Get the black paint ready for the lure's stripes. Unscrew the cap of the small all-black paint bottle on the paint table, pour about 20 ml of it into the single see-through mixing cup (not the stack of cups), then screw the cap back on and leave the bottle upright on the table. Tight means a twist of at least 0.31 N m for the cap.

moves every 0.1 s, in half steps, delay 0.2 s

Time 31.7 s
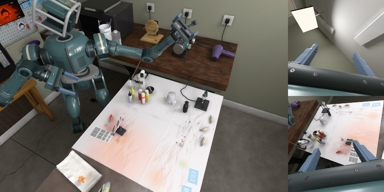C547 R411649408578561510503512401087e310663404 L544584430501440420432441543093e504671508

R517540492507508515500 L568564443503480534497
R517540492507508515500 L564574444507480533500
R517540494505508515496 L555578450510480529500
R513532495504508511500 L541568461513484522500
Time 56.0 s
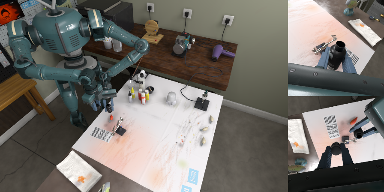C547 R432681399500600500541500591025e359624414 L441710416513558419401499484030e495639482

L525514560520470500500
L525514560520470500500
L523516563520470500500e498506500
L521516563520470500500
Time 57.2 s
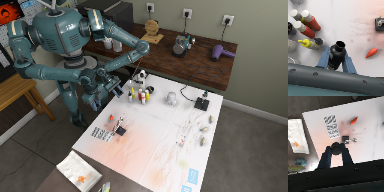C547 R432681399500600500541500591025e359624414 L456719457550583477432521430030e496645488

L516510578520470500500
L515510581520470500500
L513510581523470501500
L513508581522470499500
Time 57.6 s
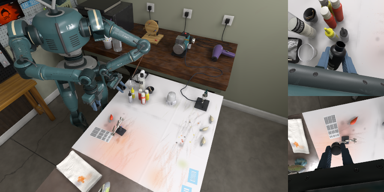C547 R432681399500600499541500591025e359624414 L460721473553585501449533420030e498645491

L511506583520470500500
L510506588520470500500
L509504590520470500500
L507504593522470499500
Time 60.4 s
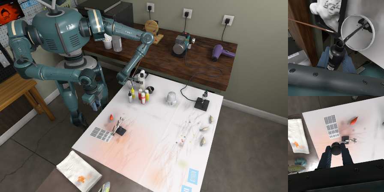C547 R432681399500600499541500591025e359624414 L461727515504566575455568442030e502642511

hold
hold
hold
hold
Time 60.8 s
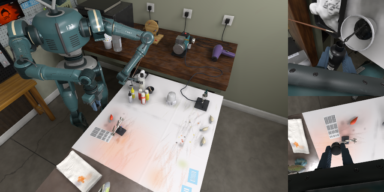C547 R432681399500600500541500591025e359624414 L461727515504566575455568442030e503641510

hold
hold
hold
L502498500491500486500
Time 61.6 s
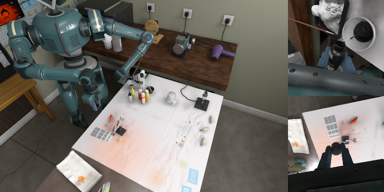C547 R432681399500600500541500591025e359624414 L461726515511570571462568438030e503641511

L504498497479500470500
L504500497488500482500
hold
hold
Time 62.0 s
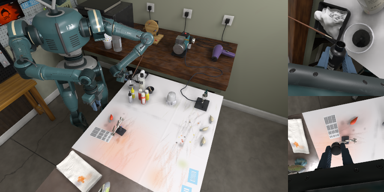C547 R432681399500600499541500591025e359624414 L462726515528576559477565427030e502642511

L500498500500500500500
hold
L500500500
hold
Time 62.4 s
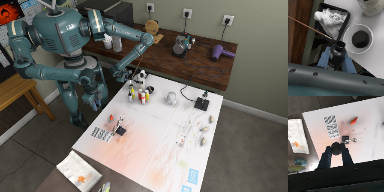C547 R432681399500600499541500591025e359624414 L462726515530576558479564426030e502642510

hold
hold
hold
hold
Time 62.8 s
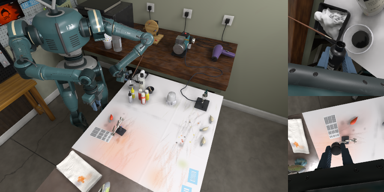C547 R432681399500600499541500591025e359624414 L462726515530576558479564426030e502642510

hold
hold
hold
hold
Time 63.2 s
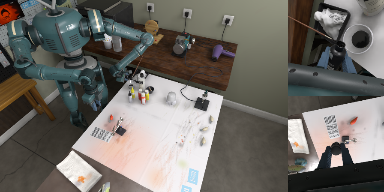C547 R432681399500600499541500591025e359624414 L462726515530576558479564426030e502642510

L500494500497500495500
L502488498494500489500
L502492491488502482500
L504496481483506479500
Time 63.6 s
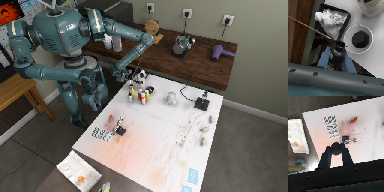C547 R432681399500600499541500591025e359624414 L462725515532576556481563425030e502642510

L502498451481516486500
L498496421482526494500
L494496405483532495500
L492496406481534496500
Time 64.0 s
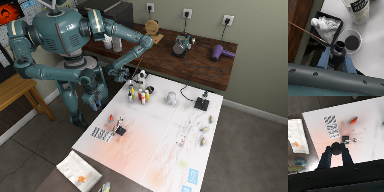C547 R432681399500600499541500591025e359624414 L463724507545578544481556419030e501645507

L491494410481534498500
L490492414483534497500
L491492416483532495500
L489490417481532496500e487494456
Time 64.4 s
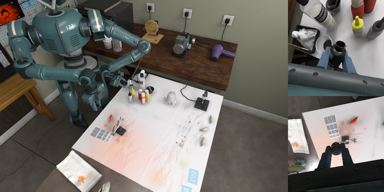C547 R432681399500600499541500591025e359624414 L461723490554581524465547419030e498648496

L487490419481534498500
L486490421481534498500
L484488424481532498500
L484488424481534498500
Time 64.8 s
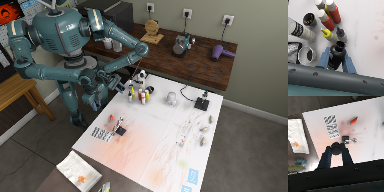C547 R432681399500600499541500591025e359624414 L459721470558581496444536426030e495647487

L484488426483534495500
L483488428483532495500
L479486429481532498500
L479486431481534498500
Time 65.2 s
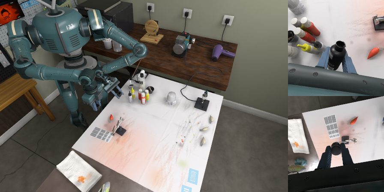C547 R432681399500600499541500591025e359624414 L455719453556577471428529437030e492645480

L480486433481534498500e494480479
L480486435481534496500e496482482
L478484435483532495500e502496500
L479484437483532497500e506502511
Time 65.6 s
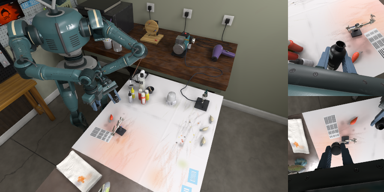C547 R432681399500600499541500591025e359624414 L451716439548571447415523453030e491642476

L479486437481532498500e510506516
L479486437481534498500e507502513
L477486439481534498500e503494504
L477486439481534496500e506496507
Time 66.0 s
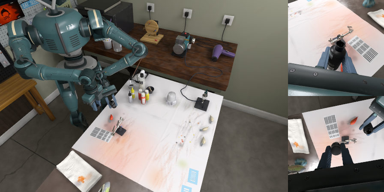C547 R432681399500600499541500591025e359624414 L446713425534561429406520472030e491642477

R504504499 L477486439483534495500e504504511
R510510498 L479486441483532497500
R510522498 L479488441481532498500
R506532499 L477488441481534498500
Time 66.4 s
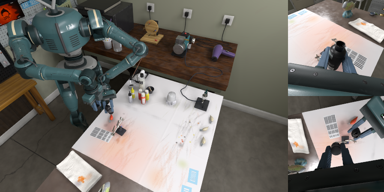C547 R433681399500600500541500591025e359624414 L441710412516550415402520494030e492642478

R504538499 L478488443483532497500
R504534499 L481490447483530497500
R500526500 L485494458487524499500
R500516500 L490496471491516498500
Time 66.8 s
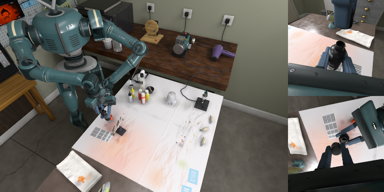C547 R434688399500600500541500591025e361627416 L437707399496538408404523514030e492640477

R500508500 L495496485496508499500
hold
hold
hold
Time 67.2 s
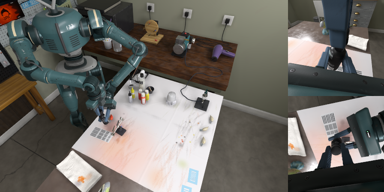C547 R434691399500600499541500591025e362629416 L435707394486533407406524523030e492641476

hold
hold
hold
hold
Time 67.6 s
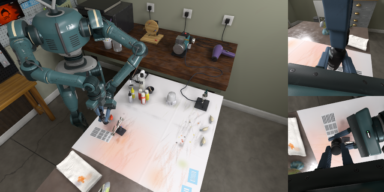C547 R434691399500600500541500591025e362629416 L435707394486533407406524523030e492640476

hold
hold
hold
hold
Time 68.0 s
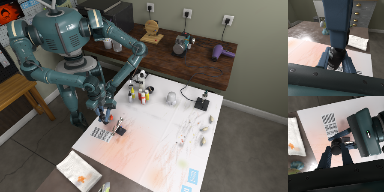C547 R434691399500600500541500591025e362629416 L435707394486533407406524523030e492640476

hold
hold
L496494501
L494490501
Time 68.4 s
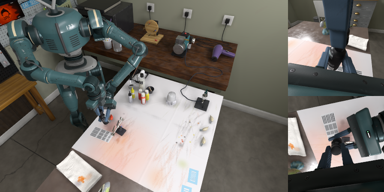C547 R434691399500600499541500591025e362629416 L435707394486533407406524523030e492640476

L498488498
L502492498
L504492497
L506492499
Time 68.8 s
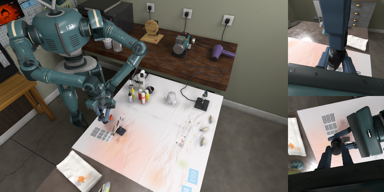C547 R434691398500600500541500591025e362629416 L434705394486534407406524523030e492640476

L506492499499500504500
L504492499500500508500
L498492500503500516500
L492492502505500525500
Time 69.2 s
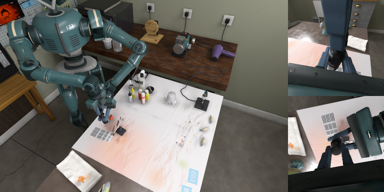C547 R435690399501600500541500591025e362629416 L435705394486533407406524523030e492639477

L488496502506500529500
L488498502506500527500
L492498502503500516500
hold
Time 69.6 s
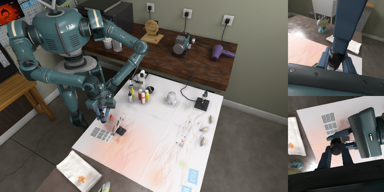C547 R434691398501600500541500591025e361629416 L433704394479534408403506524030e493640479

hold
hold
hold
hold
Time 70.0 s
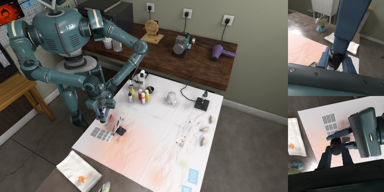C547 R434691399499600500541501591025e362629417 L432704394478534409403502524030e494641480

hold
R500504500500528498500 L500498500501494504500e499496494
R500504500500558498500 L502498500501490504500
R500504500500582498500 L502498500500488502500
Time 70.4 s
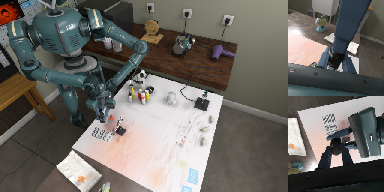C547 R434691399499600499542501591025e362629417 L432704394479534409403502523030e494641480

R500506500500598498500 L502498500500486502500
R500506500500606498500e496512499 L502498500500486502500
R500504500498608498500 L504498499500484502500
R498504500498608500500 L504498499500482502500
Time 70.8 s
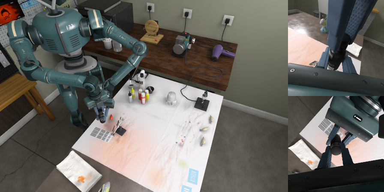C547 R434691399500600500587500549025e362629417 L432704394487534407401501514030e492641478

R498506500498608500500 L504498501502482502500
R498506498498608500500 L504498501502482500500
R498504498498608500500 L506498499500480500500
R496506499498608500500 L506498499500478500500
